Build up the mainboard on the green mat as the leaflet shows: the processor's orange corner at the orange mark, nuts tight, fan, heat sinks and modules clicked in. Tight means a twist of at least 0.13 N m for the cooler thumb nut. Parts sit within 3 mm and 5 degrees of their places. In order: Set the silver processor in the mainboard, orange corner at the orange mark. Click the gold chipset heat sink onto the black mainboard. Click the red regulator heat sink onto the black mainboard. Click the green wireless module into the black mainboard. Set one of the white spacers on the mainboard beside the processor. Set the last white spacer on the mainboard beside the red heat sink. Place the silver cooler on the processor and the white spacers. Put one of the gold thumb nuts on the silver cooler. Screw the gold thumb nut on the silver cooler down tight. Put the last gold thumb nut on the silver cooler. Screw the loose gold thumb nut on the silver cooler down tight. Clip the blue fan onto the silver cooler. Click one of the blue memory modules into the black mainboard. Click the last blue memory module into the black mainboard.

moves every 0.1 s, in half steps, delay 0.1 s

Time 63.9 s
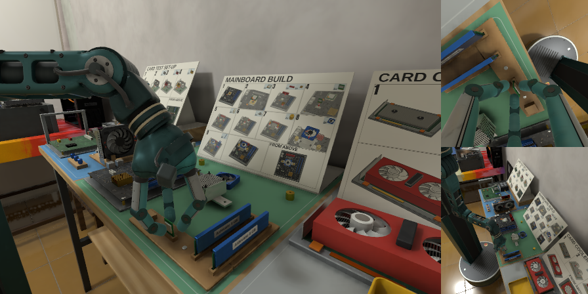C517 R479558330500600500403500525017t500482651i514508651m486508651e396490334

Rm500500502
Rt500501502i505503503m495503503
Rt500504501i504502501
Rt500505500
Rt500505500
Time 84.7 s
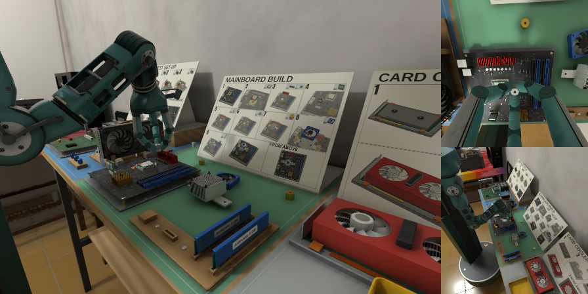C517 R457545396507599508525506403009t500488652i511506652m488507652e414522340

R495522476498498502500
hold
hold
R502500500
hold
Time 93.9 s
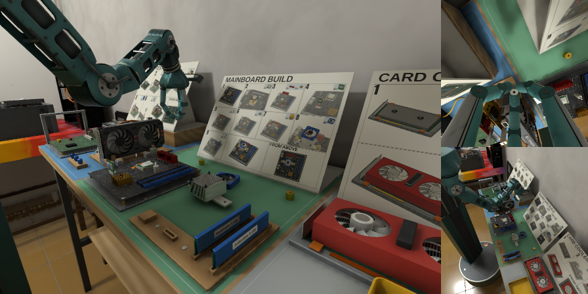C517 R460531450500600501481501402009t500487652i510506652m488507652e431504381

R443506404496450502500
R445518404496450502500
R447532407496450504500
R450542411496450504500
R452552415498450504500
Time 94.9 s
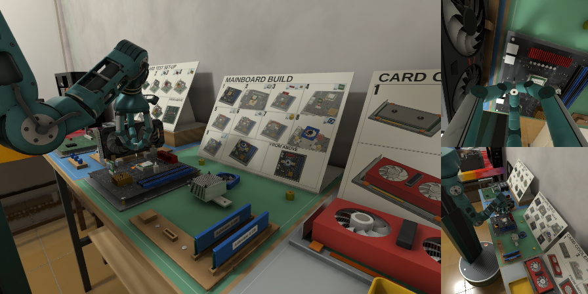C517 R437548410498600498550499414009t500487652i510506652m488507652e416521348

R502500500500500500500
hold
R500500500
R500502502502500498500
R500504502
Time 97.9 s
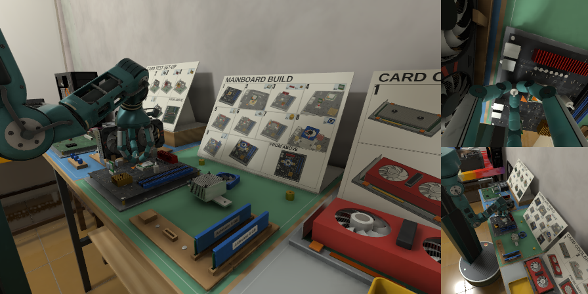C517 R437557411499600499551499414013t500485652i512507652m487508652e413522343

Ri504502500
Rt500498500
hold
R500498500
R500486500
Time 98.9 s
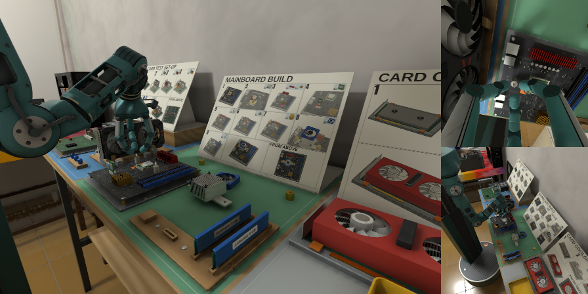C517 R437550411499600499550500414021t500481652i516509652m484509652e414521346

hold
hold
R500496500
R500486500e500486500
R500470500e500468500
R500456500e500456500
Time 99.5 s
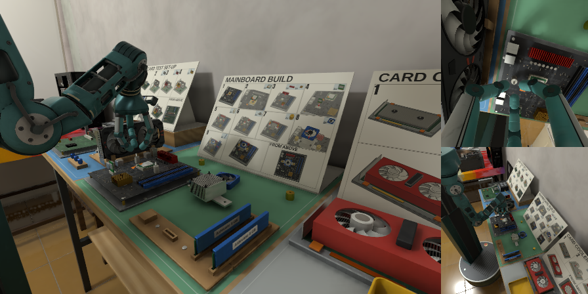C517 R437547411499600499551499414021t500481652i516509652m484509652e415520346

R500446500e502454504
R500448500e502456504
R500452500e502458502
R500458500e500458500
R500460500e500458500
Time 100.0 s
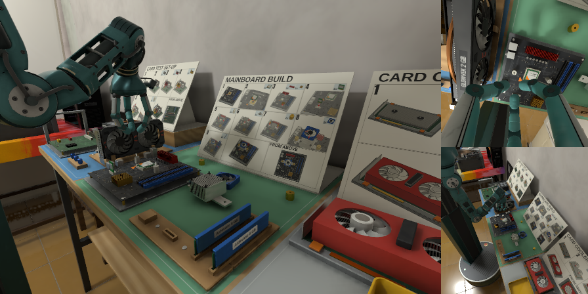C517 R437535411499600499550499414021t500481652i516509652m484509652e415509347

R500460500e500458500
R500460500e500458500
R500466500e498458496
R500480500e497468494
hold
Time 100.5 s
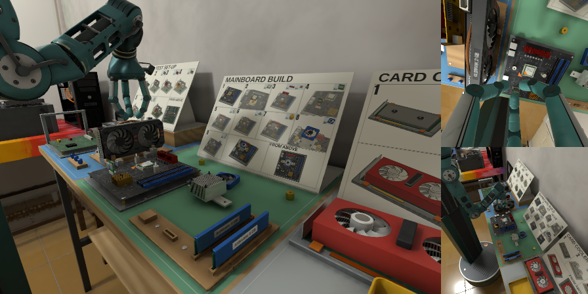C517 R437524411499600499551499414021t500481652i516509652m484509652e415498347

hold
hold
hold
hold
R517506486500502500500t500494500i506503500m494503500
R535514470500504500500t500488500i511506500m490506500
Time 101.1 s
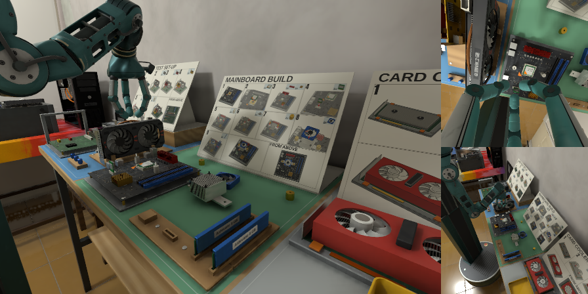C517 R437524411499600499551499414021t500481652i516509652m484509652e415496346

R553522454500508500500t500484500i515509500m485508500
R564526444500512500500t500482500i516509500m484509500
R571530437500512500500t500482500i517510500m483510500
R575532435500512498500t500486500i513508500m487508500
R575530435500512498500
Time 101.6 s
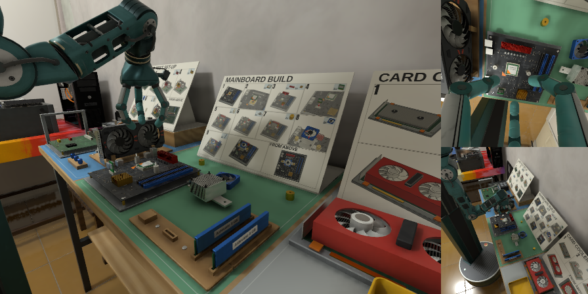C517 R451530399499600499544500410063t500459652i534520653m466520652e415496341

R575530435500514498500
R577530435500514498500
R577532435500512498500
R575532435498512498500
R575530435498512498500
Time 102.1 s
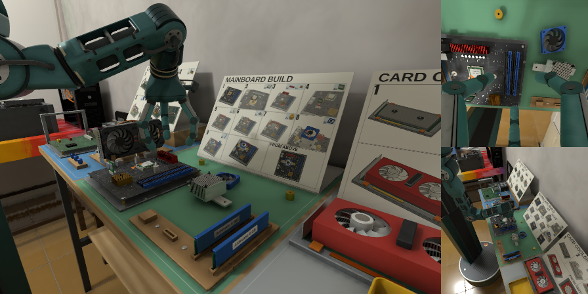C517 R471538381499600501533501406081t500451652i542525652m458524652e418496339

R575528437500512498500
R570528440500512498500
R555524451498510498500
R540516465498506498500
R522506483
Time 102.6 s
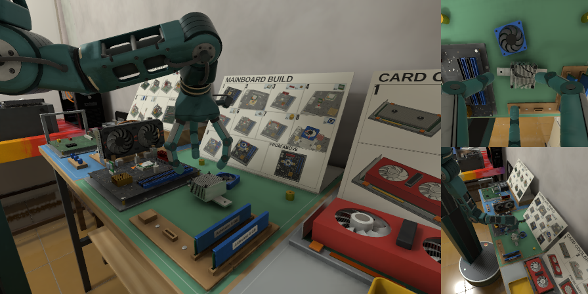C517 R489546365499600500523500403081t500451652i543525652m458524652e428494338

R506502495
R500500500
hold
R500502500
R500512500
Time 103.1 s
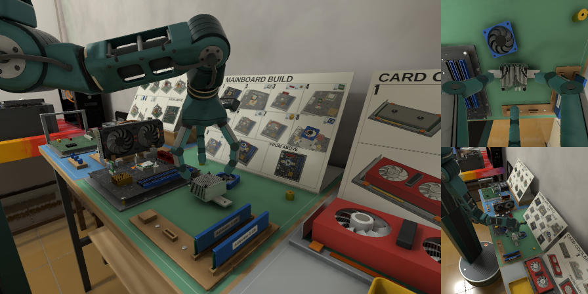C517 R492547363500600500522500402081t500451652i543525652m458524652e430494337

R498526500
R498534500500502500500
R498536500
R498532500
R500526500
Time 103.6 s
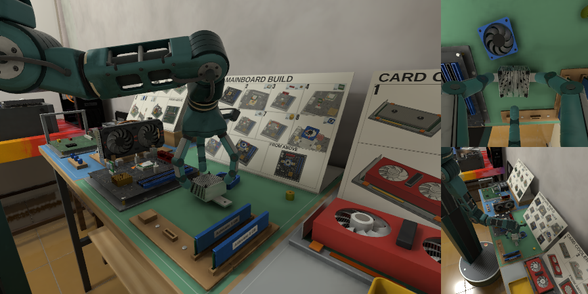C517 R491552363500600500521500402081t500451652i543525652m458524652e430494337

R500514500
R500504500
hold
hold
Rt500506500i495497500m505497500
Rt500511500i490494500m510494500
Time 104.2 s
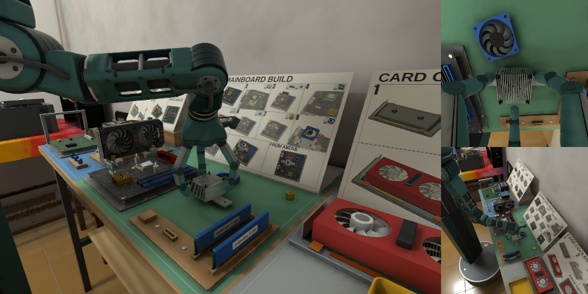C517 R491557363500600500521500402081t500451652i543525652m458524652e430494337

Rt500512500i490494500m510494500
Rt500511500i490494500m510494500
Rt500501500i498499500m501500500
Rt500506498i491495497m506496498
Rt500513496i482490494m513493495
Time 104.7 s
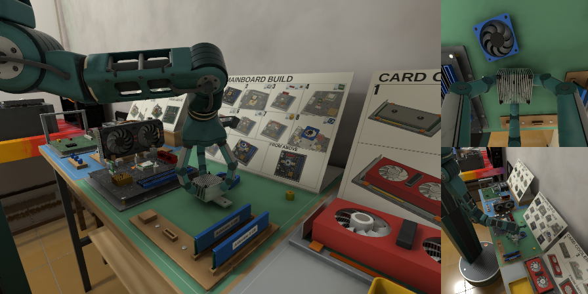C517 R491556363500600500521500402062t500459653i536521653m468518652e430494337

Rt500518495i477487492m518490493
hold
Rm511494496
hold
Rm510494496
hold
R500488500
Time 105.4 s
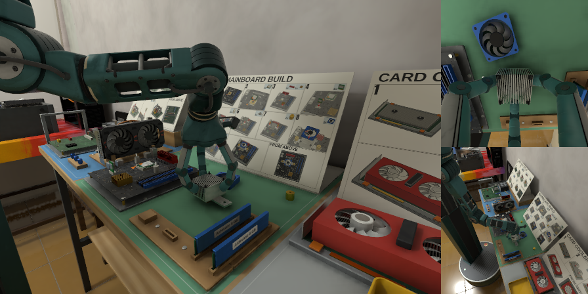C517 R491557363500600500521500402056t500460652i534520652m475515650e430494337

R500464500
R489448511
R465446528500498500500
R439452547500496500500i479487492
R424458559500496500500i480487492
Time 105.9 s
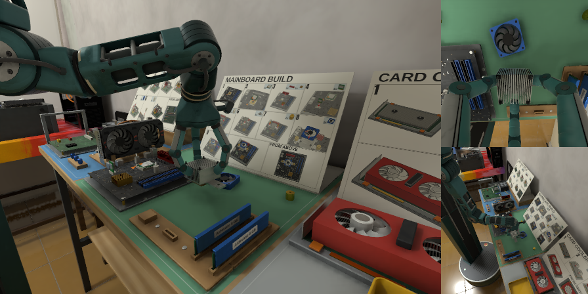C517 R487547367500600500522500402056t500460652i534520652m475515650e427495338

R415468568502496500500i480486492
R413474570502496500500i480486492
R413480570i480486492
R413486570502498500500i480486492
R413494568502496502500i480486492
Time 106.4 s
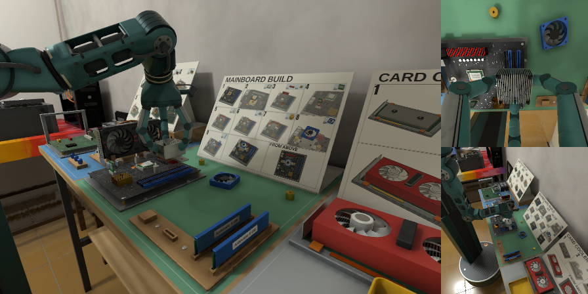C517 R467540383501600500525500403056t500460652i534520652m475515650e413497337

R413500568502496502500i480486492
R426510559t500517495i480486492
R448522542502498500500i480486493
R472522521i480485493
R491512507i481485492
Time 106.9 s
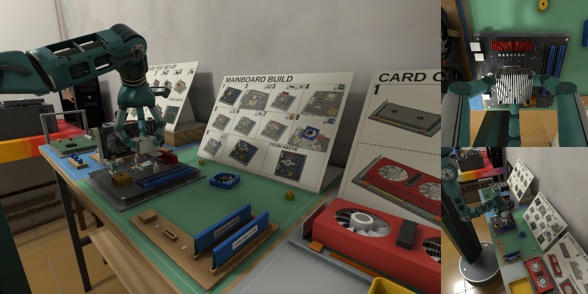C517 R446542400501600500527500404056t500460652i534520652m475515650e407497334

Ri481485492
Ri481485492m509494496
Ri481485493m509494497
R500500500i481485493m509494497
R500504500i481485493m509494497
R500506498i481485493m510493496
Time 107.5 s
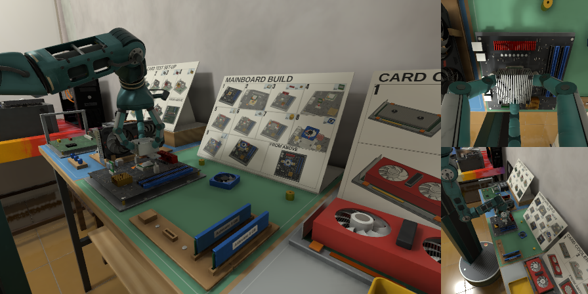C517 R446543400501600501527501404056t500460652i534520652m474515650e407497334

R502508498i481484493m510493496
R502508500i481484493m510493496
R500508500i481484492m509493496
R500510500i481484492m509493496
R500510500i481484492m509493496
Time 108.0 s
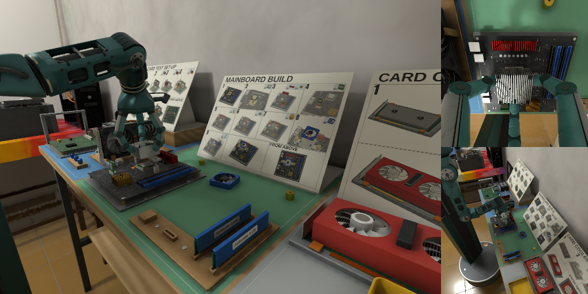C517 R446545400501600501527501404056t500460652i534520652m475515650e406497333

R500508500i481484492m509493496
R500508500i482484492m509493496
R500510500i482484492m509493496
R500510500i482483492m509493496
R500506500i482483493m509493497
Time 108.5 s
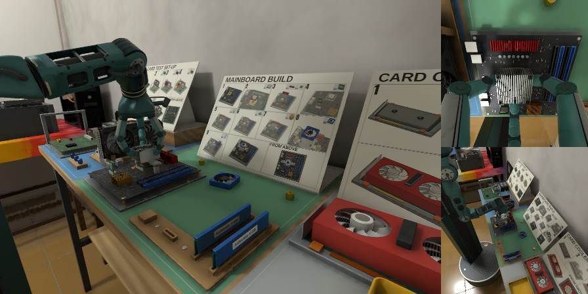C517 R446548400501600501527501404056t500460652i534520652m475515650e406497333

Ri482483493m509493497
Ri482483493m509494497
R500504500i482483493m509493497
Ri482483493m509493497
R500498500i482483493m509494497
R500488498i482483493m508494497
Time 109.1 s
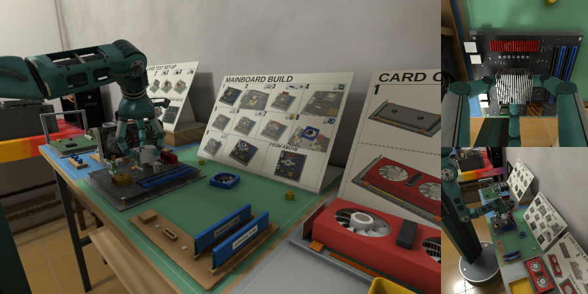C517 R446549400501600501527501404056t500460652i534520652m475515650e406497333

R500478500i482483493m509494497
R500472500i482483493m509493497
R500478500i482483493m508494497
Ri482483492m508494496
R500496500i482483492m508494496
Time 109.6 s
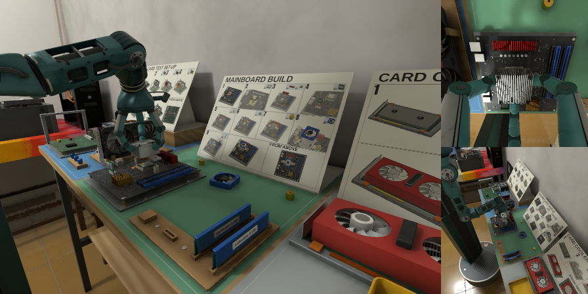C517 R446544400501600501527501404056t500460652i534520652m474515651e407497334

Ri482482492m508494496
Ri482482493m508494497
R500500500500500502500i482482493m508494497
R498500500498500504500i482482492m508494497
R498504500i482482492m508494497
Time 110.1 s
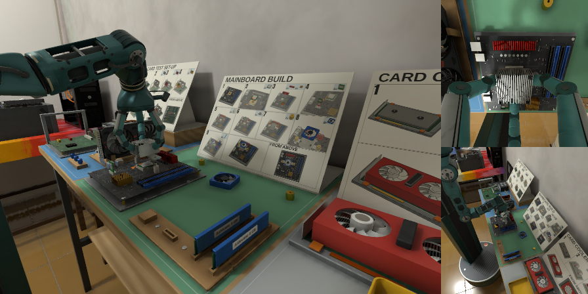C517 R446544400500600501527501404056t500460652i534520652m474515650e407497334

R500506500i482482492m508494497
R500510498i482482492m508494497
R500510498i482482492m508494497
R500510500i482482492m508494497
R500508500i482482492m507494497
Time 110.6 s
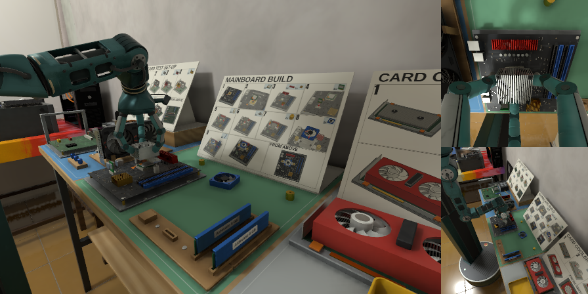C517 R445546400499600500527500404056t500460652i534520652m474515650e407497334

R500508500i482482492m507494497
R500508500i482482492m507494497
R500510500i482482492m507494497
R500510500i482482492m507494497
R498508500i482482492m507494497
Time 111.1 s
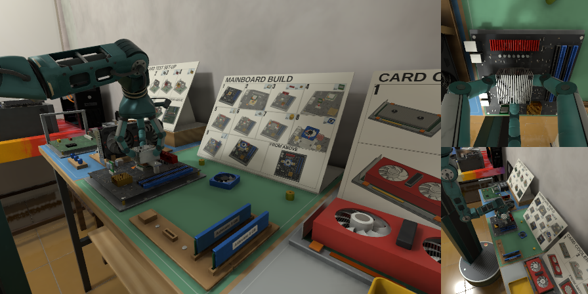C517 R446549400499600500527500404056t500460652i534520652m474515650e407497334

Ri483482493m507494497
Ri483482493m507494497
R500500500i483482493m507494498
Ri483482493m507494498
R500500500i483482493m507494498
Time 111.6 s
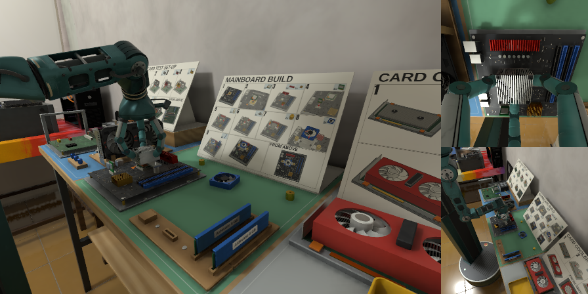C517 R446549400499600501527501404056t500460652i534520652m474515650e407497334

Ri483482493m507494497
Ri483482493m507494497
Ri483482493m507494497
Rt500509498i491491498m503497499
Rt500499500i499500500m500500501
Ri501500500m499501500
Rt500499500i501501500m498501500
R500502500t500499500i501501500
Rt500498500i502501500m497501500
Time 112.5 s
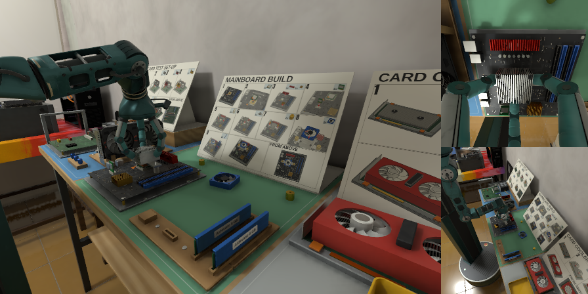C517 R445549400499600500527500404059t500458652i536521652m473515651e407497334

Rt500492500i506504500m489506501
Rm488507501
Rt500496500i504502500
Rt500501500i501500500m494503501
R500486500
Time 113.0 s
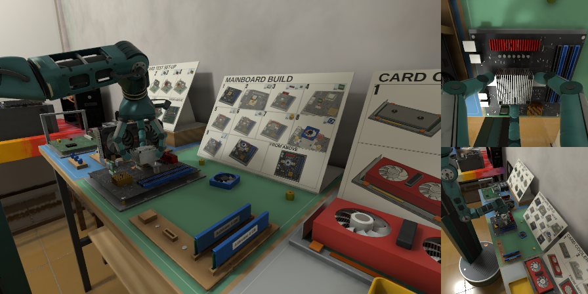C517 R445549400499600500527501404077t500451652i542524652m462522652e407497334

R500464500
R500462500
R500478498
hold
R500500500
